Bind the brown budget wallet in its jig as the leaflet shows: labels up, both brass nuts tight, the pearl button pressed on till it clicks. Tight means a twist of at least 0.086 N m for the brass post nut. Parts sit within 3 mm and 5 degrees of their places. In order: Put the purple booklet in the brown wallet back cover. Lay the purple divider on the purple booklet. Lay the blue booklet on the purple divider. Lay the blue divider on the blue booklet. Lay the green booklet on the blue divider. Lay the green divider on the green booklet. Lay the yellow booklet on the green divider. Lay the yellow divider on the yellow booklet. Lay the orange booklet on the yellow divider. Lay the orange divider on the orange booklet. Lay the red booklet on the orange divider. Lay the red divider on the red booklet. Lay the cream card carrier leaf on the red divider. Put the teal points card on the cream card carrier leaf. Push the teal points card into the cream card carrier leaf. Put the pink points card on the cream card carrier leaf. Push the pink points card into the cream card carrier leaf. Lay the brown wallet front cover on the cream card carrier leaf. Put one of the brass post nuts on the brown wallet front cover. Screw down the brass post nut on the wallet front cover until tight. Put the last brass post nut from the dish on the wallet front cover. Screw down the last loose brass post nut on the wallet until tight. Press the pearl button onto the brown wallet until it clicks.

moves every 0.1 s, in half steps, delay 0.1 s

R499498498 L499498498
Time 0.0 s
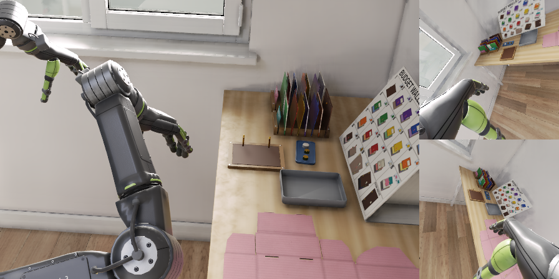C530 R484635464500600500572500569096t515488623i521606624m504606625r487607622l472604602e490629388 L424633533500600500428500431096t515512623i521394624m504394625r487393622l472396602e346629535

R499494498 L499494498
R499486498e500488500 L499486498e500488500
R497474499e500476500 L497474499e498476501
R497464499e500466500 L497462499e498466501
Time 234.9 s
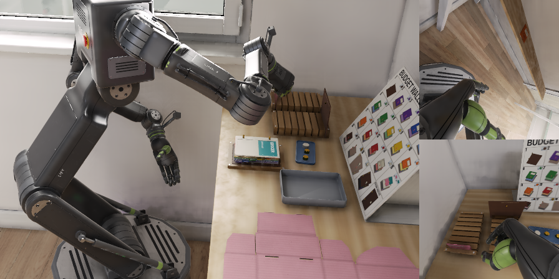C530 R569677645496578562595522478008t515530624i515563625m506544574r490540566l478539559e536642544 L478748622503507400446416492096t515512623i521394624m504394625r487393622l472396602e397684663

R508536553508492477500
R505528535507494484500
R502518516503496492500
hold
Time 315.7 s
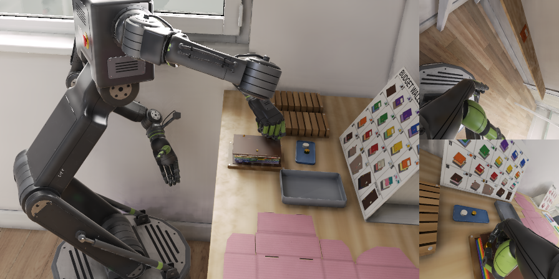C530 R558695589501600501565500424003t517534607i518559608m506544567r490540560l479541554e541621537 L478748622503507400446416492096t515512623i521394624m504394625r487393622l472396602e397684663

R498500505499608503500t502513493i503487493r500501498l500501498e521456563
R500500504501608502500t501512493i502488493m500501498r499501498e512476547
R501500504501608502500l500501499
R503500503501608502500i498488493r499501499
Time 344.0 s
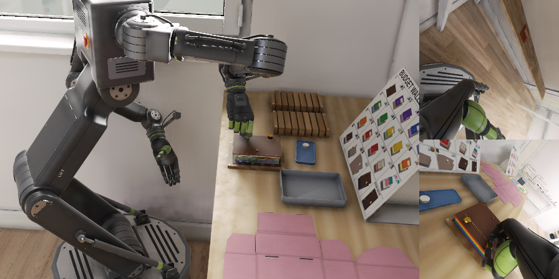C530 R538695590500600500516500401004t517533606i519559608m507545563r490543556l478542551e545614551 L478748622503507400446416492096t515512623i521394624m504394625r487393622l472396602e397684663

R499498503501610502500
R501498502501610502500e492508464
R501498502500610500500
R501498502500610500500
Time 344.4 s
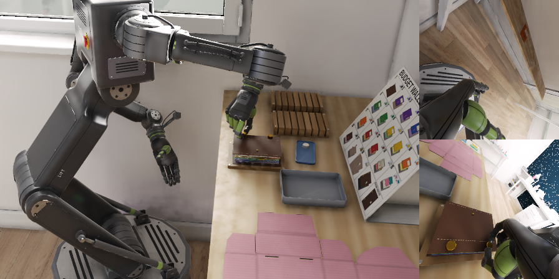C530 R538695591499600500440500420004t518533606i519559608m507545563r490543556l478542551e544618547 L478748622503507400446416492096t515512623i521394624m504394625r487393622l472396602e397684663

R501498502502610499500
R502498499502610499500
R502498499500610500500
R502498499500612500500e460494417
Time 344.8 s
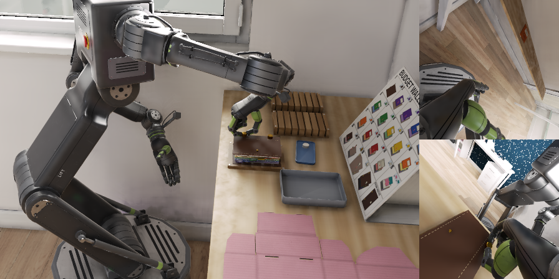C530 R538695591500600500400500499004t518533606i519559608m507545563r490543556l478542551e538619530 L478748622503507400446416492096t515512623i521394624m504394625r487393622l472396602e397684663

R500498500502610499500
R499498498502610499500
R499498498502610499500
R499498498500604500500
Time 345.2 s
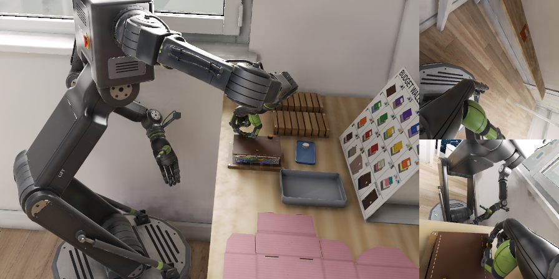C530 R539695591500600500424500565004t518533606i519559608m507545563r490543556l478542551e531618517 L478748622503507400446416492096t515512623i521394624m504394625r487393622l472396602e397684663

R499500498500594500500
R498500501502568499500
R498498501502532499500
hold
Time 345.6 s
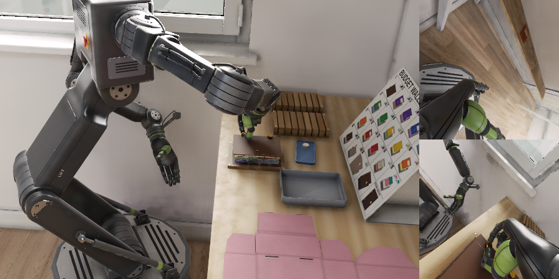C530 R539695590500600500481500598004t518533606i519559608m507545563r490543556l478542551e521616505 L478748621503507400445417492096t515512623i521394624m504394625r487393622l472396602e397684663

hold
R499498503500492500500t501504498i501494497
R499498503500478500500t500501499i500498499
R497498503499446498500t500499500i500501500e528502527
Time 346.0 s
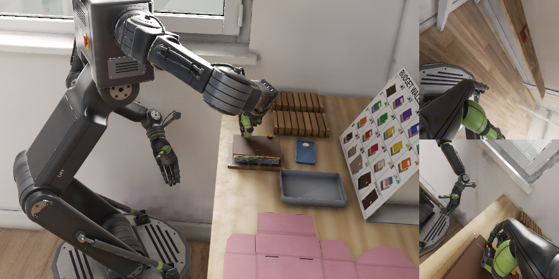C530 R539695590500600500482500598004t518533606i519559608m507545563r490543556l478542551e520616505 L478748621503507400446416492096t515512623i521394624m504394625r487393622l472396602e397684663

R497496503499416498500t500496501i500504500
R500496504500400500500t499494502i499506500m500500501r500500501
R500496504500396500500t499494501i499506499m500499505r500499502l500499504
R497498503500398500500t499498499i499503499m500500506r500498506l500499503
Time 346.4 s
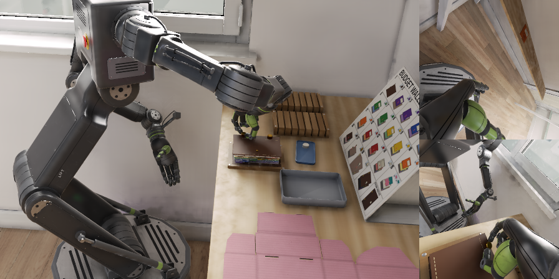C530 R539694591500600501427500568011t518528607i519564608m507545564r490543556l478542551e531618517 L478748622503507400446416492096t515512623i521394624m504394625r487393622l472396602e397684663

R496498501500398500500t499501499i499501500m500500506r500499503l501498506e547506578
R496498501497398499500m500500506r500498506l501499504
R496498501497396499500t500501500r500499505l500500503
R496500500497398499500m500499503l500500502
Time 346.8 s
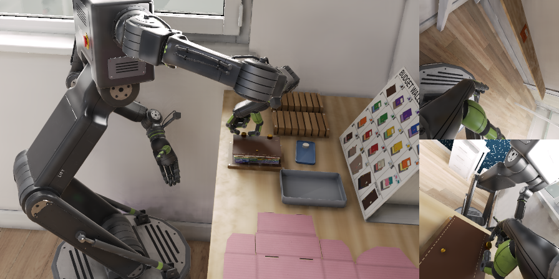C530 R538694591500600501400500498012t517528607i518566608m507544572r490541562l479539557e540619534 L478748622503507400446416492096t515512623i521394624m504394625r487393622l472396602e397684663

R497498499499398498500r500500502e524490564
R497498499499398498500r500500501
R497498499499398498500l501500501
R497498499499398498500
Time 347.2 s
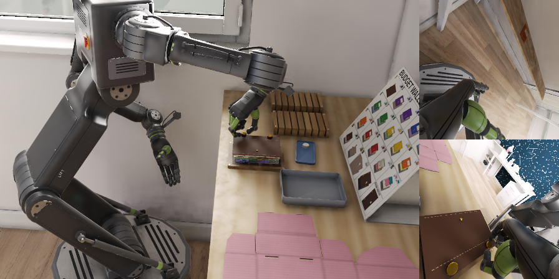C530 R538694591499600501430500429011t517528607i517566608m507543574r490540566l478539559e544617546 L478748622503507400446416492096t515512623i521394624m504394625r487393622l472396602e397685663

R499498498499398498500m500500501
R499498498499398498500e506482526
R499500498499398498500
R499498498499398498500
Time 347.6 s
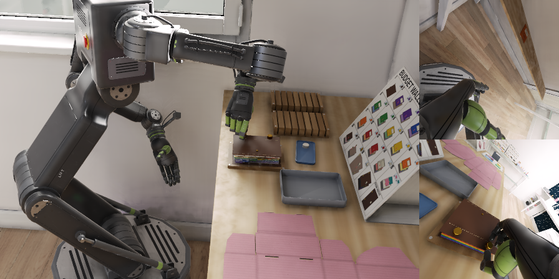C530 R538694590500600500490500401011t517528607i517566608m507543574r490540566l479539559e545615550 L478748622503507400446416492096t515512623i521394624m504394625r487393622l472396602e397685663

R499498498500400500500
R501500497500400500500e498474484
R499502498499400498500
R500500500499398498500
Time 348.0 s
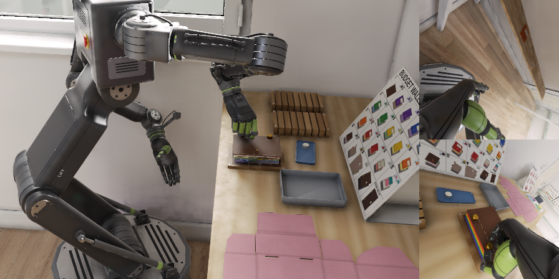C530 R538694590499600500562501421011t517528607i517566608m507543575r490540566l479539559e545611549 L478748622503507400446416493096t515512623i521394624m504394625r487393622l472396602e397684663

R501498502500404500500e482496428
R500496500500442500500
R499498498502480499500
hold
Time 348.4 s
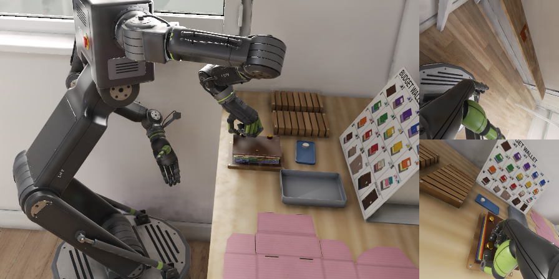C530 R538695589499600500596501473011t517528607i517566608m507543575r490540566l479539559e542608538 L478748622503507400445417492096t515512623i521394624m504394625r487393622l472396602e397685663

hold
hold
hold
R500498500500504500500t500505500i500495500
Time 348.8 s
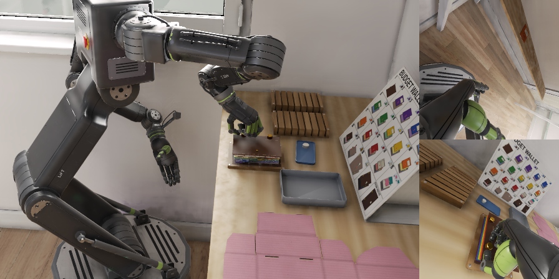C530 R538694590500600500597501475011t517528607i517566608m507543575r490540566l479539559e542608537 L478748622503507400446416492096t515512623i521394624m504394625r487393622l472396602e397685663

R500498500500508500500
R499500503500516500500i501495500
R499500503500530500500t500498499i500499499
R499498503500562500500t501504497i501495497m500500498r500500499l500500499
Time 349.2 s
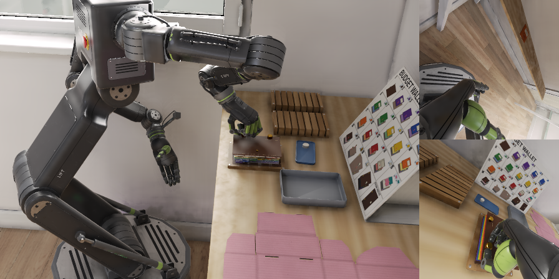C530 R538695590500600501595501468006t517532607i518561608m507543575r490540566l479539559e542609538 L478748622503507400446416492096t515512623i521394624m504394625r487393622l472396602e397685663

R499498503498592501500t502513493i503486492m500500497r500500497l500500497
R497498503498606501500t503523487i505479486m500500497
R497498503500612500500t503522487i504480486m500500497r500500497e508512540
R497500503500612500500t503523486i503478485m500500497r500500497l501501498e508486536
